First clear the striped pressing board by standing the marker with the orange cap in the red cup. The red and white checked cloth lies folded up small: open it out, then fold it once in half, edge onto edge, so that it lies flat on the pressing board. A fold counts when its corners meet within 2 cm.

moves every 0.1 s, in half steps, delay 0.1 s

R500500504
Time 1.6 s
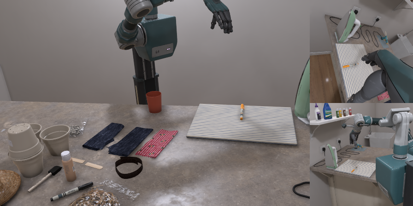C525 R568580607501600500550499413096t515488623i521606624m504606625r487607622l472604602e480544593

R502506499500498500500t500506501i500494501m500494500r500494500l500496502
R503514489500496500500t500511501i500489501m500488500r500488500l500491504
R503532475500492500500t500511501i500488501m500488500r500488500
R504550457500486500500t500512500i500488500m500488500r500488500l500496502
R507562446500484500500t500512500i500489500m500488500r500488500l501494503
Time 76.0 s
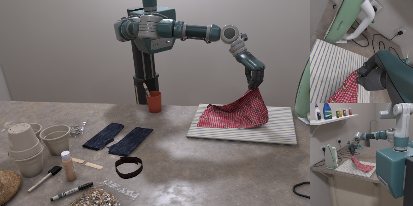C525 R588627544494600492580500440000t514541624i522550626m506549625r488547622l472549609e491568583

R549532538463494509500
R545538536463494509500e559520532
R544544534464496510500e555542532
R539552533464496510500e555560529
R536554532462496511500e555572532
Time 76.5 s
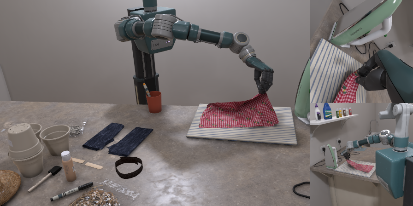C525 R600636551487591462583489445000t514541625i522550626m506549625r488547622l472549609e504570590

R532556530464498510500e550578535
R530554526469498510500
R525550522472500508500e540576543
R522546517476500507500e534576545
R516544514481502507500e530574545
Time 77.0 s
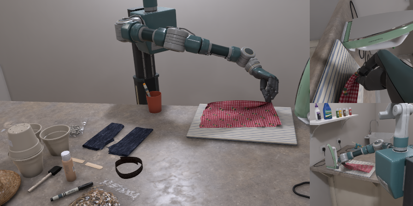C525 R608649556481576438585481450000t514542624i522550626m506549625r488547622l472549609e516588600

R513534511484502505500r500501500e527556544
R508522509t504525487i498487494m499495496r499507500l499506501e516540530
R500510504496500500500t502500497i499506499m498512500r499516501l498514501e507524515
R497504502t501480501i499520500m498520500r499525502l499520500
Rt501475502i499520500m499518500r501516499l501519499
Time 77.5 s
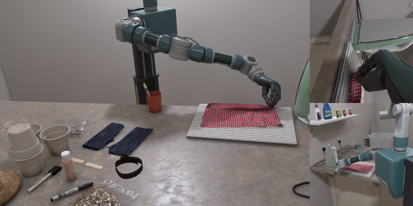C525 R610656558478570432585479451005t515540623i521558625m504560625r486563623l470563610e521600608

R498498501i500516500m500513500r501508498l502511499
R499494503t500492500i500506499m500505500r501504499l502505499
R502486503t500499500i500501500r500503500
R504478507l500501500e504498502
R503466510
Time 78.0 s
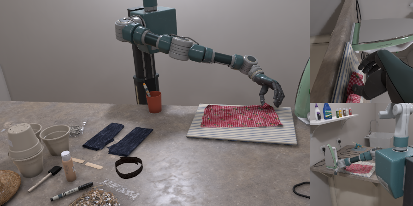C525 R611654558478569432585479451037t515521625i521573626m504572625r488573622l473574609e521600608

R502456511502502499500t500504500i500497500m500498500r500497500l500497500
R483446503510502497500t500506499i500497499m500499500r500494500l500494500
R460444496517502494500t501514497i500492498m500497499r500494500l500494500
R430436482526504489500t500502500i500498500m500499500r500498500l500499500
R411430477532506487500t500507499i500496500m500498500r500498500l500498500
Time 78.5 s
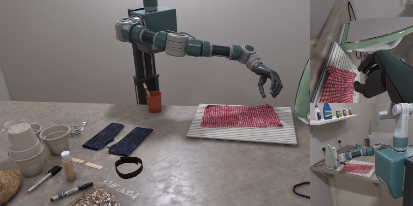C525 R607643559479575438584481449023t516530623i521567624m504570625r488567622l472569609e516593600

R401426476536506485500t499494502i500503501m500500501r500503500l500503500e387462414
R402426478537506484500t500494501e384472428
R404426477538508486500e390476443
R405428476538506486500
R407428477538506486500
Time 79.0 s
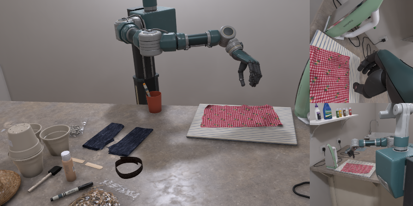C525 R583625553488593465579488439030t515524625i521569625m504570626r488570622l472572609e489583580

R404430477537506487500
R409434478535506488500
R418438480532506487500
R438452486526504489500
R460468492517502494500
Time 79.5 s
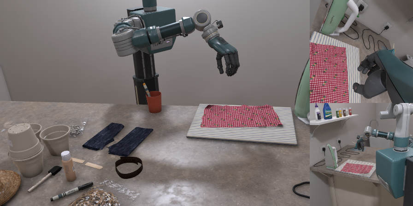C525 R560608547499600496575498433030t515524625i521569625m504570626r488570622l472572609e461579573

R483484499
R496494500503502501500
hold
R499500503500500500500
hold
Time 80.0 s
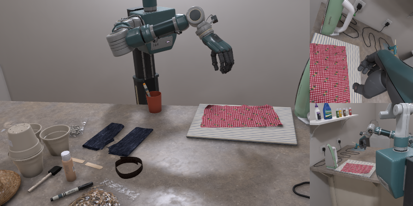C525 R557606547500600500574500433030t515524625i521569625m504570626r488570622l472572609e459578573

hold
R501516509500504500500t500498500i500502500m500502500r500502500l500502500
R499536517500506500500t500492500i500508500m500507500r500508500l500508500
R496566528500512500500t500491500i500510500m500509500r500509500l500509500
R496586535497516499500t500493500i500507500r500507500l500507500
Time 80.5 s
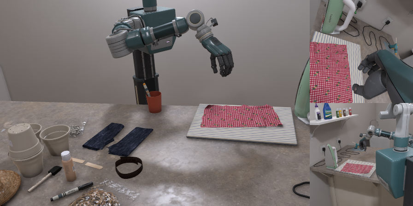C525 R557611549500600500572500431040t515519625i521574626m504574626r487575622l472577609e458580573

R494600541497518499500
R494602541498518501500
R494604541500518500500
R496602540500516500500
R495596538499514498500
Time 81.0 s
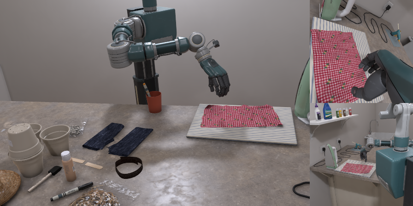C525 R555637558501600499560499420049t515515625i521579625m504579626r487580622l472582609e456591573

R495586531497514499500
R498570520
R500554512
R500540504
R499530503
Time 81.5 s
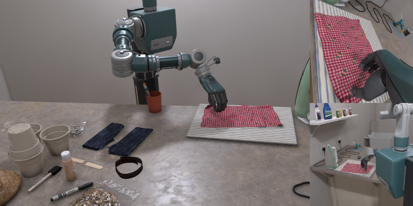C525 R555657563501600498554498416049t515515625i521579625m504579626r487580622l472582609e457602575

R501518502
R501508502
hold
hold
R500504504500504500500t500497500i500503500m500503500r500503500l500503500
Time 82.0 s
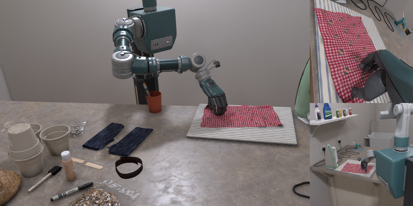C525 R555659563501600498554498416050t515514624i521579625m504579626r487580622l472582609e458603575

R500502507500506500500i500502500m500502500r500502500l500502500
R499502510500508500500t501493500i500505500m500505500r500505500l500504500
R498502513500508500500t501495500i500502500m500503500r500501500l500501500
R498502513t502490500i500505500m500507500r500505500l501504500
R497502511t502493500i500502500m500504500r500502500l500502500
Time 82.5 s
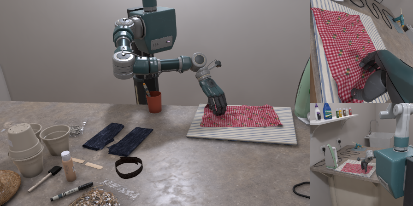C525 R555659564501600499550498413058t514511624i521583626m504584625r487584622l472586609e458603576

R496502509t501489500i500506500m500509500r500506500l500505499
R495502510t501492500i500503500m500506500r500503500l500502499
R495502510t501488499i500506500m500509499r500506500l500505498
R494502509m500507499
R495502508500498500500t500489498i500506500m500508499r500506500l500504498
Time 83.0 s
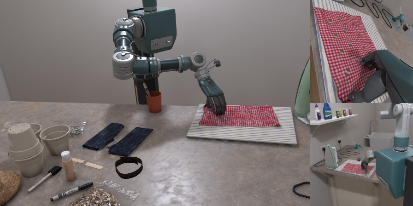C525 R554659565501600499550498413079t516499624i521591626m504594625r487591622l472592608e458604576

R495500508500496500500t500492499i500505500m500506500r500505500l500503499
R495500508500494500500t499496500i500506500m500506500r500505500l500503499
R495500508t499502501i500505499m500505500r500504500l500503499
R495500508500496500500t499503501i500506499m500505500r500504500l500504498
R495500508501496502500t499501500i500505499m501505500r500505500l500505498
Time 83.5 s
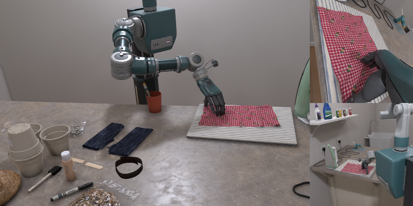C525 R552659567501600499552498415096t516491624i521599625m504604624r487599622l472598606e456604576

R494500506499496503500t499499500m500501501r500504500l500504498
R494500506498496501500t499498500m500498501
R495500508499496498500t500496499i500502500m500500501r500504499l500503498
R496500509500496500500
R496498509
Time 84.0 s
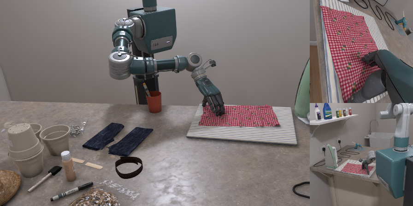C525 R551659568501600498556498417096t515488623i521606624m504608625r487606621l472602604e454603575

R496494509m500498500
R496484512
R494474513t500505501i500495501m500496500r500496500l500497502
R495462508t500510502i500489501m500492500r500490500l500492504
R498456501t500514501i500486500m500488500r500487500l500490505
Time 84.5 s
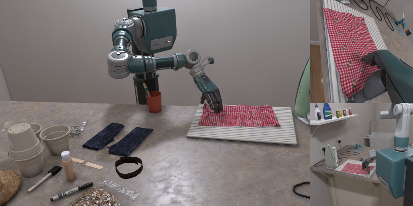C525 R549656570500600498556498417096t515490623i521602625m504604625r487604621l473600605e453602575

R501452495t500512500i500488500m500488500r500487500l500490503e495482496
R502452487t500509500i500488500m500488500r500487500l500490502e498482497
R503452482t500509500i500488500m500488500r500487500e498482497
R503456482t500511500i500495500m500488500r500494500l500495500
R504468488t500504500i500496500m500495500r500495500l500496500
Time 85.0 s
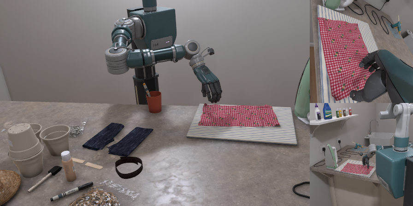C525 R549644567501600499556498417059t515508625i521580625m504584625r487582621l473584609e453597574

R503478493t500503500m500496500
R502490499t500499500i500499500m500499500
Rt501515498i500493499m500495499
Rt500502500i500499500m500499500
Rt500508499i500497500m500498500
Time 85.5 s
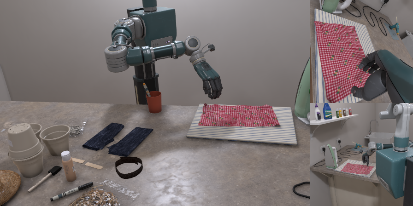C525 R550640565500600499556498417041t516520624i521575625m504577625r487579621l472581609e453595574

R504500502t499495500i500503500m500502500
R514500501
R531502500i500503500
R556506499
R578508497500502500500
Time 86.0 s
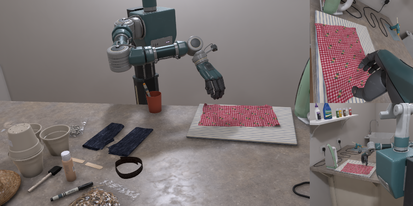C525 R554640564500600499556499417048t515516624i521578625m504579625r487579621l472581609e455595574

R596510496
R603510496500502500500
R603510496
R600508495499502498500
R599508493499502498500
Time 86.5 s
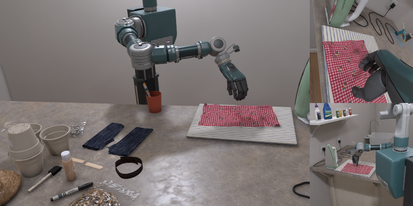C525 R578643563500600500555500416048t515515624i521578625m504579625r487579621l472581609e478596577

R600508495
R598508496500502500500
R591508496
R569506498499502498500
R544504499
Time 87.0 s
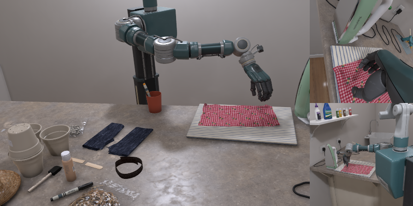C525 R602646561499600500554501416048t515515624i521578625m504579625r487579621l472581609e503595589

R520500497
hold
hold
hold
hold
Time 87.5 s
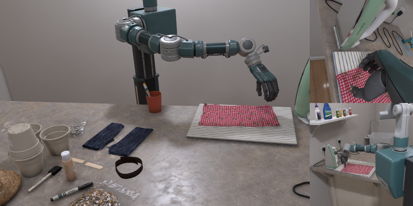C525 R606646561500600500553500415048t515515624i521578625m504579625r487579621l472581609e510595594

hold
R496514505
R494530506500498500500
R491546508500496500500
R491552508500494500500
R494546506
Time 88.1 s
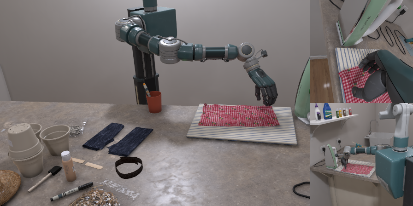C525 R606653562500600500555500416048t515515624i521578625m504579625r487579621l472581609e509597594

R498532504
R499516503
R499508503
hold
hold
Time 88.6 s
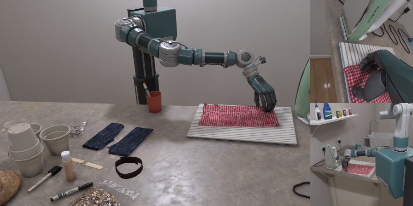C525 R605659562500600500556500417048t515515624i521578625m504579625r487579621l472581609e508601595

R499502503
Rt500503500i500498500m500498500r500497500l500498500
Rt500505500i500495500m500496500r500495500l500496500
Rl500496500
R498502504500500500500t500504500m500496500r500495500l500496500
Rt500504500i500495500m500496500r500495500l500496500
Rm500496500r500495500l500495500
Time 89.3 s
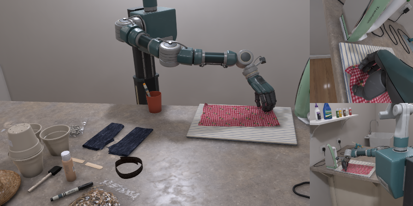C525 R605659562501600500556499417038t515520624i521574625m504573625r487572621l472575609e508601595

Rt500504500i500496500m500496500r500496500l500495500
Ri500495500m500496500r500496500l500495500
Rt500504500m500496500r500496500l500495500
Rt500504500i500495500m500496500r500496500l500495500
Rt500504500i500494500m500496500r500496500l500495500
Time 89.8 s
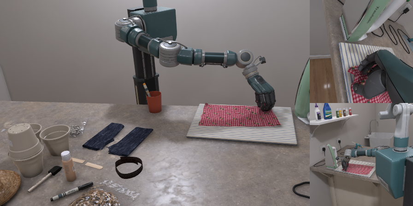C525 R605659562501600500556499417030t515524624i521570626m504567625r487566621l472567609e508601595

Rt500504500i500494500m500496500r500496500l500494500
Rt500504500i500493499m500496500r500496500l500494500
R498504504t500504500i500493499m500496500r500495500l500494500
Rt500505500i500493499m500496500r500495500l500494500
Rm500496500r500495500l501494500
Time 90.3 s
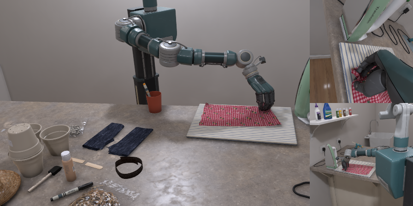C525 R605659562501600500556499417016t514529624i521561625m504560625r487558621l472557609e508601595

Rt501505500i500496500m500496500r500495500l501494500
Rt501506500m500496501r500495500l500494500
Rt501507499i500496500m500496500r500495500
Rt501503499i500496500m500495500r500495500
Ri500496500m500494499r500495500
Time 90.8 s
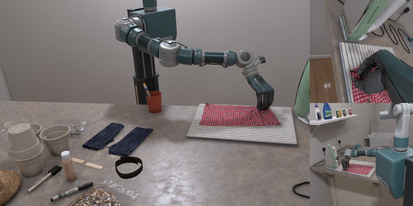C525 R605659562500600500556500417007t515533625i521556625m504554625r487550622l472549610e508601595

Ri500496500
Rt500501500i500496500m500495500
Ri500495500
Ri500495499
Rt500504500i500499500
